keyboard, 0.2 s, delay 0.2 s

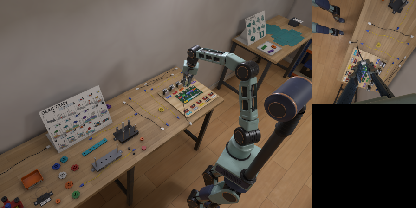R 309 1057 1271, 1 99 11, -99 -1 15, 16. Base. Camera 1384, 7 71 70, 100 -9 0

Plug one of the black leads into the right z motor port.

> d6 r31 s29 k6 e8 j2 x16
